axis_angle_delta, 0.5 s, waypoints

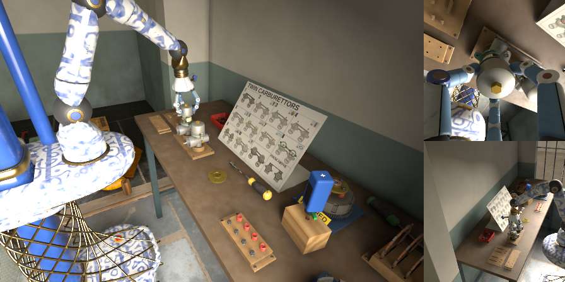R 484 47 997, 7 -3 -100, -2 -100 3, 50, tips 0 -32 146, 30 17 146, -29 17 146. Base. Camera 102 -829 1410, 44 73 -52, 86 -50 2

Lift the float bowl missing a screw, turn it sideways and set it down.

position: 0.0 0.1 -0.7; rotation: 0.25 0.50 -0.83 0.1; gripper: 3.5; thumb: 0.0 2.1 -0.8; index: -3.1 -1.4 -1.5; middle: 2.9 -1.4 -1.4
base: 0.0 0.0 0.0
